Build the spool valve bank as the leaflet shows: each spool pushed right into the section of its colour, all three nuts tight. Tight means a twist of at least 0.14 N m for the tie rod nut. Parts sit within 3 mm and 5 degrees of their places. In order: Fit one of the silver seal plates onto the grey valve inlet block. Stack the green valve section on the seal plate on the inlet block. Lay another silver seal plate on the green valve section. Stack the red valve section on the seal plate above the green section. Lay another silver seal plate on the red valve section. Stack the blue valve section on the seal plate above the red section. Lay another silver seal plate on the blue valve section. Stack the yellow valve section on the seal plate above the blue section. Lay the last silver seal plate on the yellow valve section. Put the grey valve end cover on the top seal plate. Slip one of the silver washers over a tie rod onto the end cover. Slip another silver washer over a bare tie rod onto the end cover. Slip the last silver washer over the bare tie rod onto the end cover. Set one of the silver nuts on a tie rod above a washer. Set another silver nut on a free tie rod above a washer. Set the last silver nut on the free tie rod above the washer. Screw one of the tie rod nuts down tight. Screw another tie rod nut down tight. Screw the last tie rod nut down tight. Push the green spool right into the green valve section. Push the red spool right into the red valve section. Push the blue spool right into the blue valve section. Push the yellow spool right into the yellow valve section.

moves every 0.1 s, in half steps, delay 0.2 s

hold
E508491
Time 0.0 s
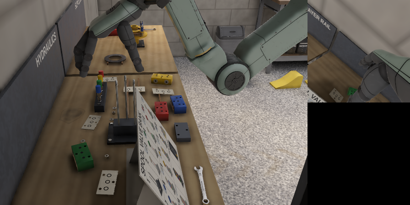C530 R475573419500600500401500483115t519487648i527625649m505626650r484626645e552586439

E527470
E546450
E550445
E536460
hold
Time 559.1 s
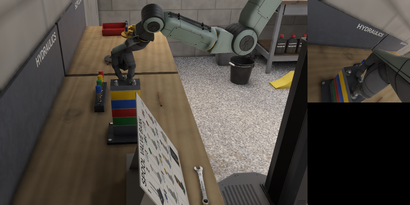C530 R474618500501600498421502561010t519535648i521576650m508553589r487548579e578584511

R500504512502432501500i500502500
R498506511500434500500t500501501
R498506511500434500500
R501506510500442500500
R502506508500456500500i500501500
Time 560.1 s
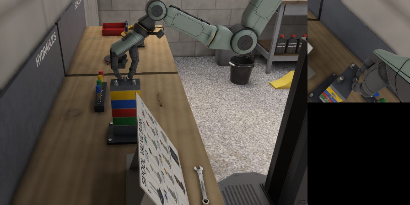C530 R474618505499600500404499472009t519537649i521577651m508553590r487548579e583588524

R503506499
R502508497501500498500t501500500i500501501
R502508497t501499500
R502508497499500497500
hold
hold
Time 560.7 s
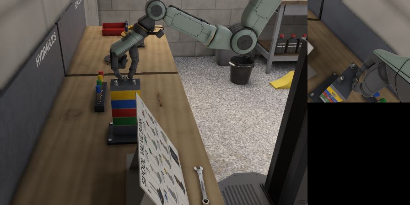C530 R474618505500600500404500471008t519537649i521576650m508553589r487548579e583588524

R501510498t500502500i500499501
R501512498t500505500i501496501
R501512498502500497500i501495501
Rt500505500i501493500
Rt500499500i501491499
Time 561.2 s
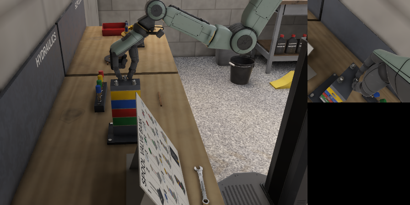C530 R474618505499600500404499471005t520539649i521574651m508553589r487548579e583588524

Rt500504499i501491498
Rt501517495i503481493m500500497r500500498
R504514500t503531488i506468485m500500496r500500496
R504514500502504497500t505540481i508460478m500500496
R504512500501516498500i508462479m500500496r500500496
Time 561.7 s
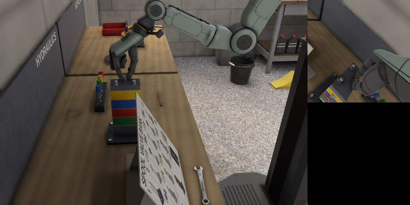C530 R473618505500600500404500471001t519540649i522567651m508553588r487549578e582588524

R504512500499528497500t506539482i508462479m500500496r500500497
R504512500500534496500m500500496r500500497
R503512502502536497500m500500496r500501497
R503512502502538497500
R503512502502538497500t510539481m500500497r500501497
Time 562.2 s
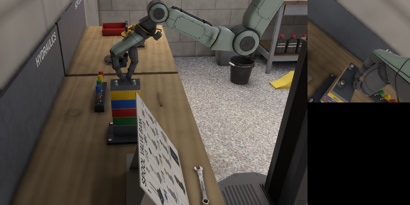C530 R474618504499600499401499488000t517542648i522566650m508553582r487549573e584589522

R505512503502536497500t510539482m500500497r500501497
R505512503502536497500
R503512502502536497500t510539482m500501498r500501498
R506512501502536497500
R506512501502538497500
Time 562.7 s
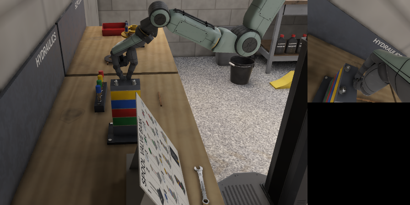C530 R473618505499600500402499521000t517542648i522566650m508553577r487550568e584589518

R504512500500534496500
R504512500500522496500
hold
Rt511539481i508463480r500501500
hold
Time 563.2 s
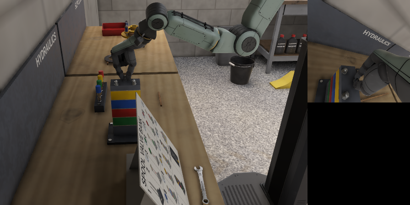C530 R473618505499600500412500548000t517542648i522566650m508554576r487551567e582587515

R500500500500500500500
hold
hold
hold
R500500500500500500500
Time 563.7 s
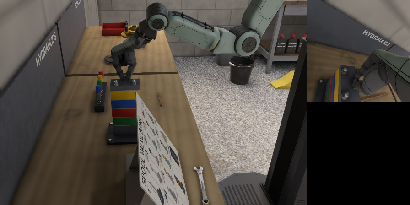C530 R474618505499600500412499548000t520542648i522566650m508554576r486552567e582587515

hold
hold
hold
Rt507538483i508464481
Rt503519494i503482493
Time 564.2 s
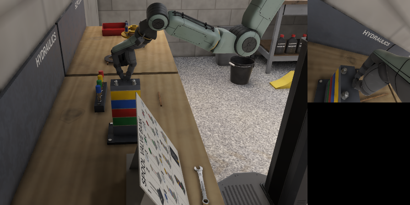C530 R474618505499600500412499548000t521542648i522567650m508554576r486552567e582587515

Rt499500500i500500501
Rt500499500i500501500
hold
Rt501500500i500500499
Rt501499499i500500499
Rt500496499i499505499m500500501r500499501
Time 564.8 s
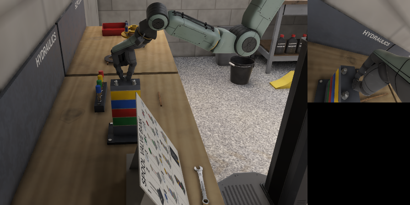C530 R474618505499600500412499548003t520539649i521569651m508554576r486552567e582587515

Rt500494500i499509499m500499506r500498506
Rt499496500m500499504
R500500500t499500500i499503500m500499508r500499507
Rt499502500i500499500m500501505r500499506
Rm500501505r500499505
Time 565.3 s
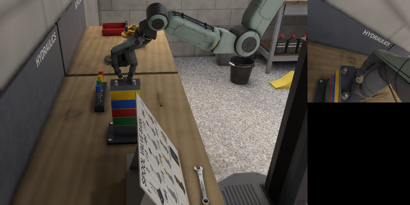C530 R474618505499600500412499548010t520535648i521575650m508553580r487550571e582587515

Ri500499500m500500503r500499503
Rm500500503
Rr500500501
R500504500501494498500m500500502
R503508499500484496500
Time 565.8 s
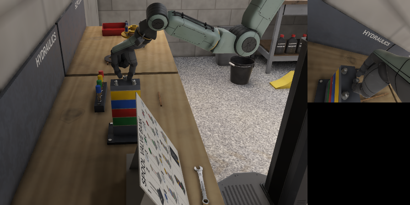C530 R474618505499600500412499548010t519536648i521576650m508553588r487548579e582587515

R505510499499482497500t500501500i500499500
Rt501505499i501495499m500499499r500500499
R504512498t501509498i502490498m500500496r500500496
Rt501510497i502489497m500500496
Rt499496501i499503501m500500502r500500502
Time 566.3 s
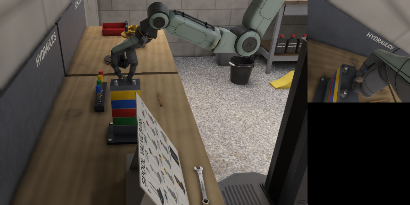C530 R474618505500600500408499539006t520539648i521575650m508552588r487549579e583588516

Ri500500501
R504510498500498496500i500499501
R503512499i500497501
Rt500499500i500496500
Ri500495500
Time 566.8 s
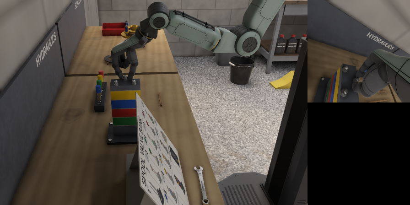C530 R474618505500600500408500539006t519537648i521573650m508552589r487549580e583588516

Ri501494500
Ri501493499
Rt501509498i502490496m500500499r500500499
Rt503523493i505476490m500500497r500500497
R507514497499502497500t504535486i507464481m500500496r500500496
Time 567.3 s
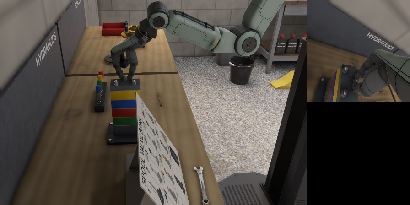C530 R474618505500600500408499539005t519537648i521569651m508552589r487549580e583588516

R508512495499514497500t504535484i505463479m500500496
R505512496500528496500t508535484i503463479m500500496r500500497
R507512500500534496500t512534485m500500496r500500497
R509512501500536496500i506465481m500500496r500500497
R511512502502536497500t516534485m500500496r500501497
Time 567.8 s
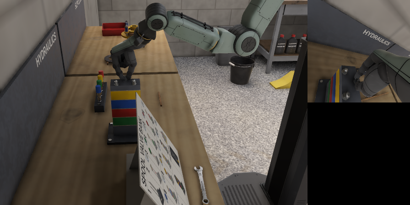C530 R473618504500600500414500552000t512543647i523565649m508553583r487549575e582587515

R509512501502536497500
R509512501500536496500t516535484m500500497r500501497
R510512499500536496500
R510512499502534497500m500501497r500501497
R508512498500534496500
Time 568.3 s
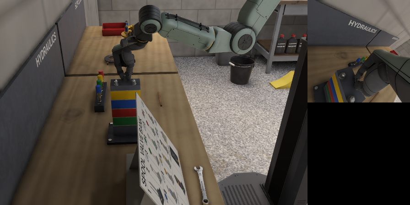C530 R473618505500600500436500577000t514542647i523566650m508553578r487550570e576583510

R508512498500536496500
R508512498500532496500
R507510497500518496500
R505510496
hold
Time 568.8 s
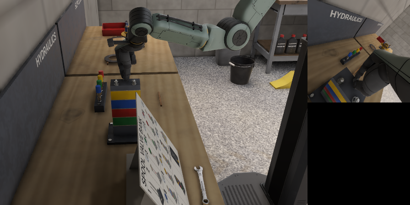C530 R474618505500600500462500593000t519542647i522567650m508554576r487551568e569578507

hold
hold
R498500499500500500500
hold
R499502497
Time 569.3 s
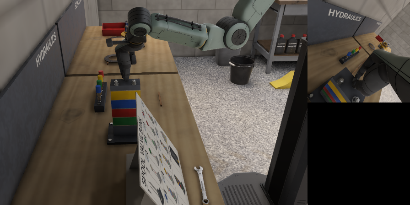C530 R474618505501600500463500593000t521542648i522567650m508554576r487551568e569578506

hold
R500500500
hold
hold
hold
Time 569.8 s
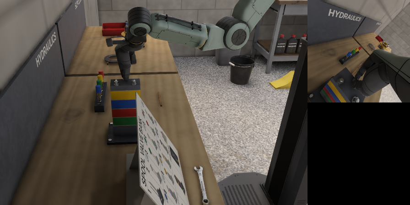C530 R474618505501600500463500593000t521542648i522567650m508554576r487551568e569578506

hold
Rt504521493i504479491
Rt500502499i500498499
Rt500499500i499500500
Ri499500500
Rt501500500i500500499
Rt501500500i500500499
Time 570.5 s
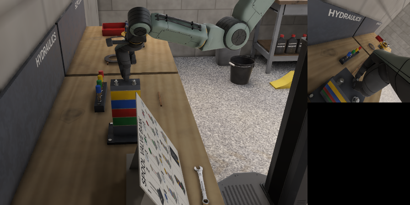C530 R474618505501600500463500593003t521540648i521569651m508554576r487551568e569578506

Rt501496499i500504499
Rt499495500i499508500m500499506r500498505
Rm500499505r500499506
Rt498499501i499503500m500499509r500499507
Rt499502501r500499507
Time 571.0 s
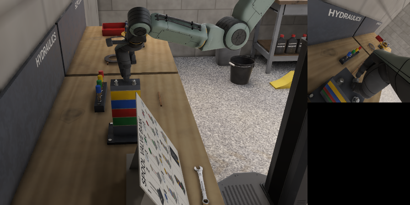C530 R474618505501600500463500593009t521535648i521575650m508553579r487549571e569578506

Ri500499500m499501505
Rm499500503
Rm500500503r500500501
Rt499501500r500500501
R500504500501490498500m500500502
R501508498499468497500
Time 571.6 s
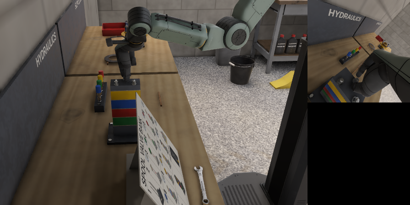C530 R474618505501600500463500593009t520536649i521576650m508552588r487548579e569578506

R503510499499446497500
R506510501500430500500
R505510503500422500500t498498500
R503510502500422500500t497496500
R502510501500428500500
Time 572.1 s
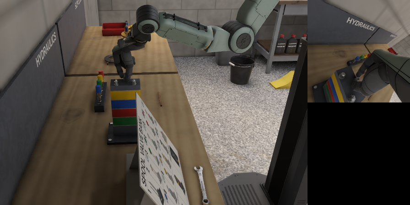C530 R474618505502600500432501573005t521540648i521576650m508552589r487548580e576583511

R502510501499438502500t496495501
R501510498497450501500t496495501
R500510496499470502500t497496501
R499510490500488500500t498502500i501493499m500500499r500500499
Rt499506498i502489497m500500496r500500496
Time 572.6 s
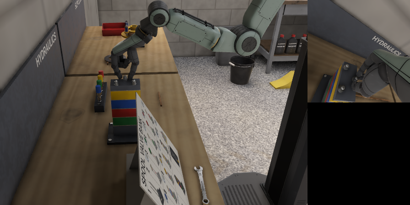C530 R474618506502600500402502521008t521538648i520579651m508552590r487548580e584588519

Rt499507498
R501510487499496502500t499504499i501491498m500500496r500500496
R502510480m500500496r500500497
R500510477496494502500t500504500i502490498m500500496r500500497
R498510476496494502500t500502500i502490498m500500496r500501497
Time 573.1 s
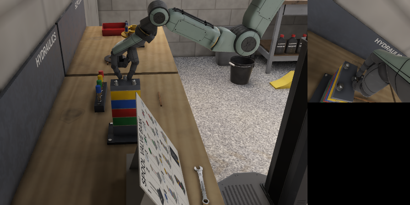C530 R474618507501600501401501517004t520541647i520577650m508552586r487548576e584589519

Rt499500500i501492498m500500496r500501497
Rm500501497r500501498
Rt499498501i501493499m500501500r500501500
R496510475t499498501i501494499m500500503r500500502
R495510469t499497501i501495499m500499504r500500503
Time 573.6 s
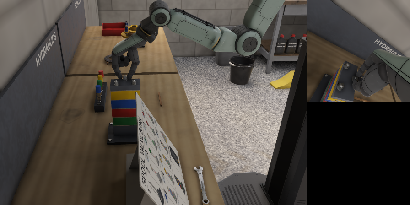C530 R474618506500600501401500516004t520542647i520578651m508553579r487549571e585589519

R495510465m500499504r500499504
R494510464495492501500m500500504
R493510465495492501500r500500503
Ri501496499m500500502r500500502
R495510465m500500502
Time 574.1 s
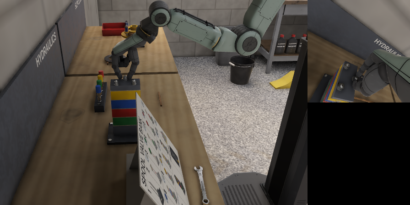C530 R474618506500600501401500517004t520542647i520578651m508552584r487549575e585589519

R494510464t500500501i501493498
R494510459495490501500t501511497i503481494m500500499r500500499
R492510455t503524491i506468488m500500497r500501497
R492510455493490503500t504533484i508458480m500500496r500500497
R493510454m500500496r500500497
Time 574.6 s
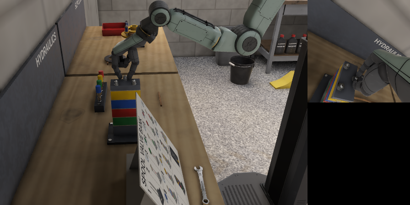C530 R474618506500600501401500517003t520543647i520578651m508552587r487549577e584589519

Rt509528487i508460481m500500496r500500497
R505506449494490499500t506512495m500500496r500501497
Rm500500496r500501497
Rt506513494i508462481m500500497r500501497
R502506450m500501497r500501497
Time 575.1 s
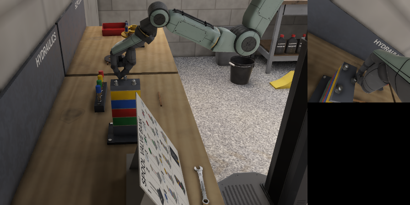C530 R473619507498600501401498517000t517563639i521572650m508553580r487550572e585589519

R498502487502500501500i508461481m500501497 B500500500
Rt506513493r500501499
Rt507514492i508464482
Rt507515491i508465482
R503502488t506514491i508465482
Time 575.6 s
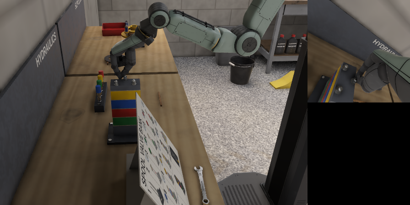C530 R472619507498600504402497518000t516562641i522569650m509554576r487551568e585589519

Rt506509494i507470486m500501498r500501498
R504498486t505506495i506474488m500500499r500501499
R504492486t504493501i504489496m500500504r500498504
R503490488t502478505i501506502m500498507r500497509
R504492486t501472507i500512504m499498512r500495510
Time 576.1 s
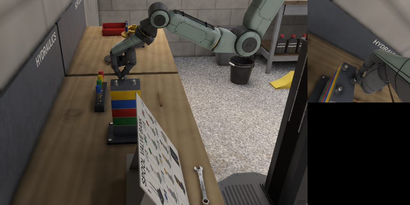C530 R472619507498600503402497517000t516561639i522569650m509555574r487552566e585589519

Rt502473507i499513503r500498508
Rt505479507i499506501m500500507r500500505
Rt503493503i499500499
R498500503t501502501
Rt500506500i500498499
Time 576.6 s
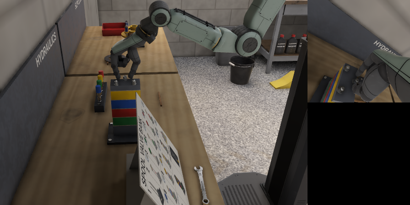C530 R473618505498600502401498516016t519531647i522580653m508552588r487548579e585589519

Ri500499499
Rt500503500i500499499
R500498496t500502500
hold
Ri499500500
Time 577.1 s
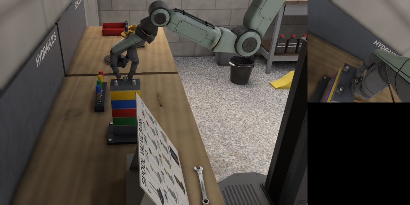C530 R473618506498600502401498516012t520534648i521577651m508552589r487549580e585589519

hold
Rt499501501
R501500498498502499500
R504504498498514496500
R507508500498524496500t500501500
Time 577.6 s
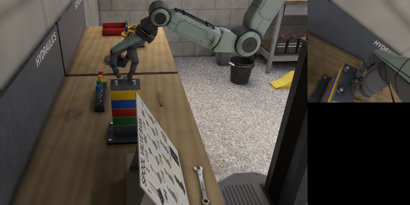C530 R473617505498600502401498517010t520535648i521577651m508552589r487549580e585589519

R504506500499518497500
hold
Ri500499500
hold
Rt500502500i500496500
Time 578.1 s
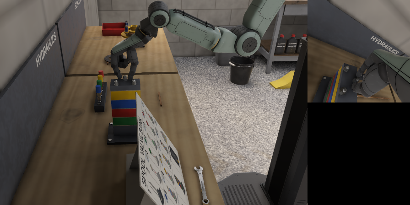C530 R474618505500600500404500529009t519536649i521577651m508552589r487549580e584588518

R503506499t500505500i501493500
R504508500t500505500i501492500
R504508500499500497500t500505500i501491500
Rt500500499i501490499
Rt501504499i502490497
Rt502517494i504479491m500500498r500500497
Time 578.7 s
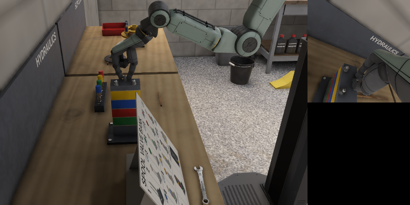C530 R474618505500600500404500529003t519541649i521573652m508552589r487549580e584588518

Rt503531488i506467484m500500496r500500496
Rt505540481i508460478
R504508498499502497500t505539482m500500496r500500497
R503508499501514498500m500500496r500500497
R504508500501526498500t507538482m500500496r500500497
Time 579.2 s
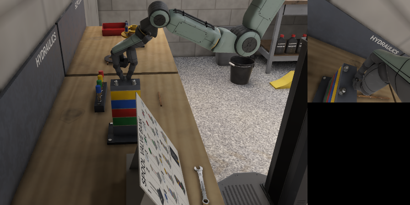C530 R474618505500600500404500529000t519543648i522568651m508552586r487549576e584588518

R504508500499532497500m500500496r500501497
R504508500499534497500t509538482m500500496r500501497
R504508500502536497500
R506506501502536497500t512537482i507462479m500501497r500501497
R506506501499534497500
